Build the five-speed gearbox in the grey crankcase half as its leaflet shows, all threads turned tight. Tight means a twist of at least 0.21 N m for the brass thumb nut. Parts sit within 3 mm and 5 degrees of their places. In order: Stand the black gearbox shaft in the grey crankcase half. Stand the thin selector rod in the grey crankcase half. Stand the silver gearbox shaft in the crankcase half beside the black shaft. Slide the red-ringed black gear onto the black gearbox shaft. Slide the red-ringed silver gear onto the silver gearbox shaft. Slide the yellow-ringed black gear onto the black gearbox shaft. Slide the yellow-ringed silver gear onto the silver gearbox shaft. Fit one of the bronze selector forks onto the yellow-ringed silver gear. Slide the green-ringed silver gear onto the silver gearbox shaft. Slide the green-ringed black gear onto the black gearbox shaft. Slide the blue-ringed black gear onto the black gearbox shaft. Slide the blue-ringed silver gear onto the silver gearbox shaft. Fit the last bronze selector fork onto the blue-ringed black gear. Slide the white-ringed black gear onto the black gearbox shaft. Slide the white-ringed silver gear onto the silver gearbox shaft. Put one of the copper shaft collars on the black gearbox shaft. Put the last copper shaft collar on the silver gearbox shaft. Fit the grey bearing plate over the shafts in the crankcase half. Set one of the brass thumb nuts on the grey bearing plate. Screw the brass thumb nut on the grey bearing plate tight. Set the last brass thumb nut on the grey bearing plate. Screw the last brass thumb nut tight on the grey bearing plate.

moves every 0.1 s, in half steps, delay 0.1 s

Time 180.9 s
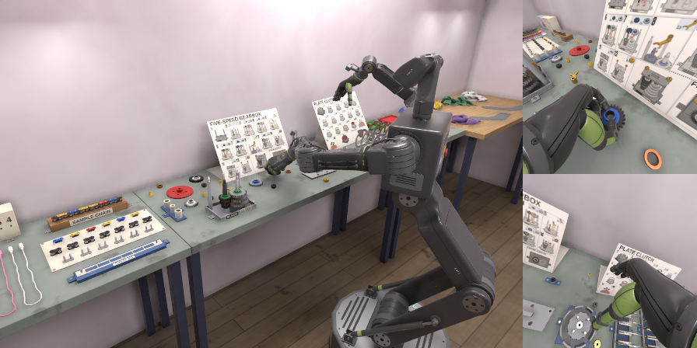C524 R600607712484598492452500588096t515488623i521606624m504606625r487607622l472604602e684601689 L515678657490588546598500522010t517471606i518436608m506455563r490457556l478458551e543624564

L468428445
L461424436500502502500e459460438
L461426432e463458434
L457430428500502500500e467462429
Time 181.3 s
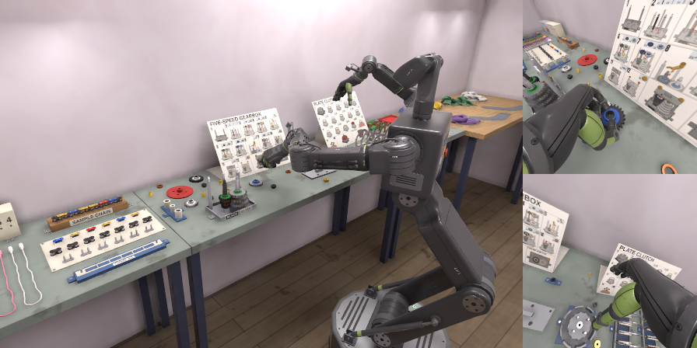C524 R600607711484598492452500588096t515488623i521606624m504606625r487607622l472604602e684601689 L508664647490588546598500521010t517471606i518436608m506455563r490457556l478458551e535617552

L455436426e473470427
L455440422e477468427
L452444420502502500500
L450450418
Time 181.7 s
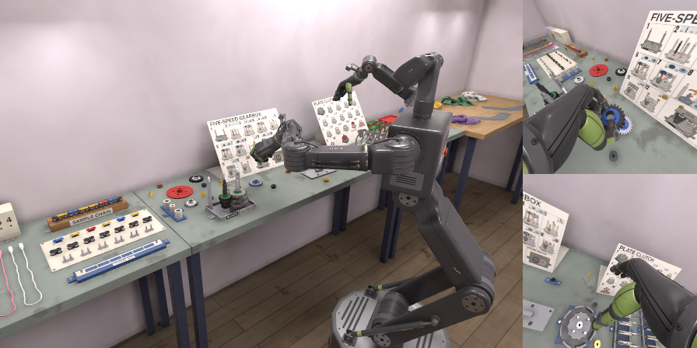C524 R600607711484598492452500588096t515488623i521606624m504606625r487607622l472604602e685601689 L498651632490588547598501520010t517471606i518436608m506455563r490457556l478458551e528610536

L448452416
L448460414500502500500e497484422
L448466412e499482426
L446472412e505488426
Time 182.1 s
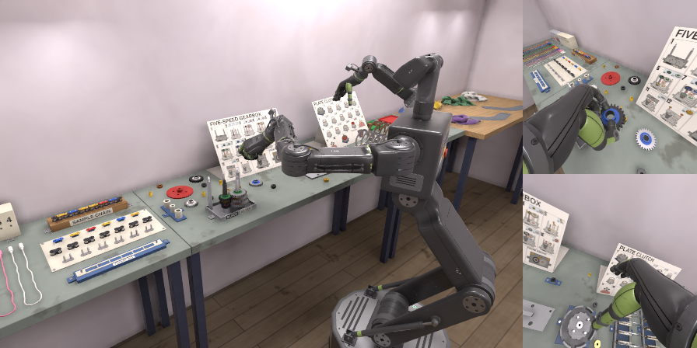C524 R600607711484598492452500588096t515488623i521606624m504606625r487607622l472604602e685601689 L487642614491588547598500518010t517471606i518436608m506455563r490457556l478458551e526606519

L446484410500502500500e507496430
L444488408e511498429
L444498408e513504435
L448510412500502500500e514508445
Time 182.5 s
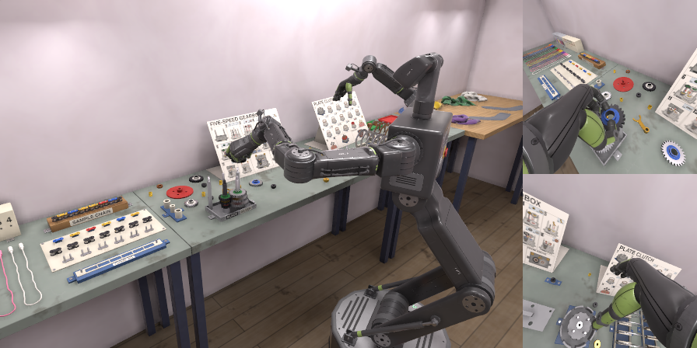C524 R600607711484598492452500588096t515488623i521606624m504606625r487607622l472604602e685601689 L475638595491588548599501517010t517471606i518436608m506455563r490457556l478458551e528604503

L452518420e516512449
L463524438502502502500e510510466
L476526459
L489516478
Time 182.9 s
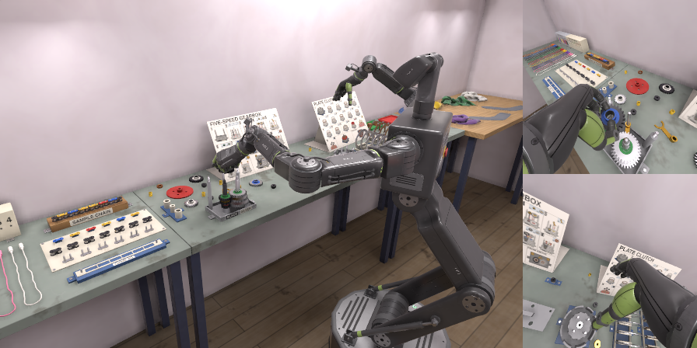C524 R600607711484598492452500588096t515488623i521606624m504606625r487607622l472604602e685601689 L464642579492587548599501515010t517471606i518436608m506455563r490457556l478458551e531607492

hold
hold
hold
hold
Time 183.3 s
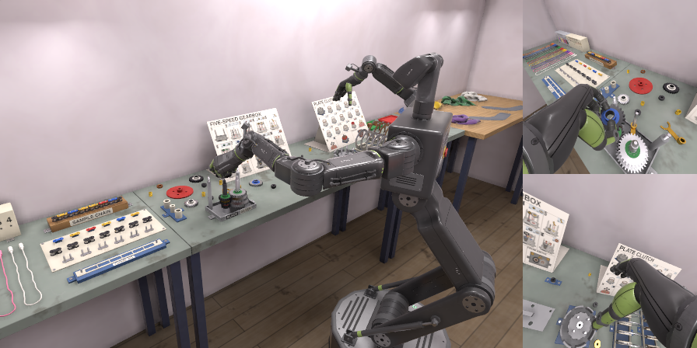C524 R600607711485598492452500588096t515488623i521606624m504606625r487607622l472604602e685601689 L463644576492587548599501515010t517471606i518436608m506455563r490457556l478458551e531607490

hold
L502498498
hold
L504498500
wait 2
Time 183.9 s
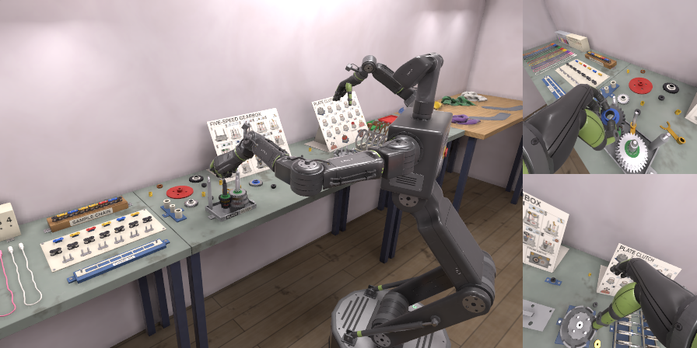C524 R600607711485598492452500588096t515488623i521606624m504606625r487607622l472604602e685601689 L463644577492587548599501515010t517471606i518436608m506455563r490457556l478458551e531608491

Lt502488495
hold
hold
L502510500
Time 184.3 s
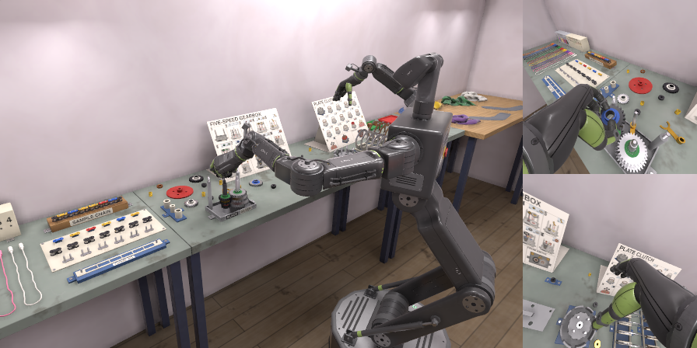C524 R600607711485598492452500588096t515488623i521606624m504606625r487607622l472604602e685601689 L463644577492587548599501515010t518471606i518436608m506455563r490457556l478458551e531608491

L500522500502500500500
L500528498
L502524498502500500500
L502522498
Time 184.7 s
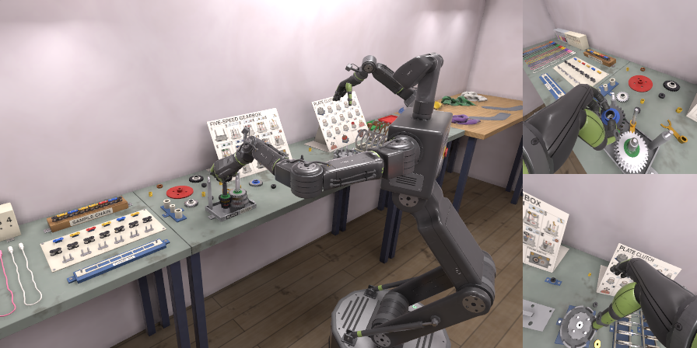C524 R600607711485598492452500588096t515488623i521606624m504606625r487607622l472604602e685601689 L463649577492587549599501515010t518471607i518436608m506455563r490457556l478458551e532609491

L502524498
L502524498
L502522498
L502510498
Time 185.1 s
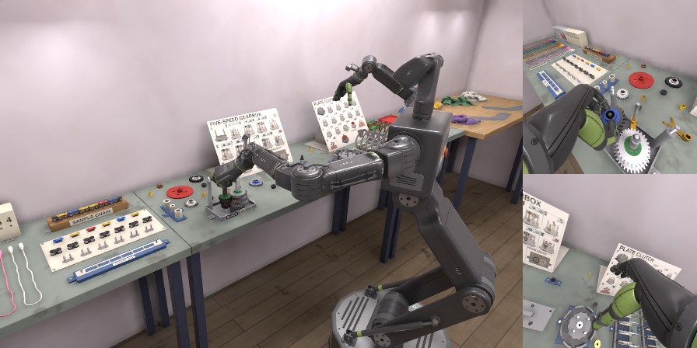C524 R600607711484598492452500588096t515488623i521606624m504606625r487607622l472604602e685601689 L463655577492587549599500515010t518471607i518436608m506455563r490457556l478458551e532612491

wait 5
L500496498
hold
hold
hold
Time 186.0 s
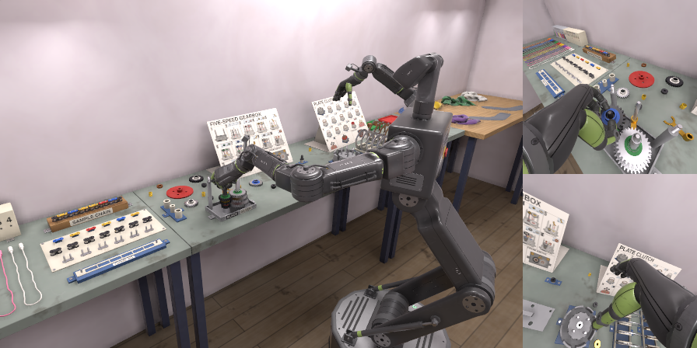C524 R600607711484598492452500588096t515488623i521606624m504606625r487607622l472604602e685601689 L463656577492587549599500515010t518471607i518436608m506455563r490457556l478458551e532612491

L502514500
L502530500
L502534498
L500524498
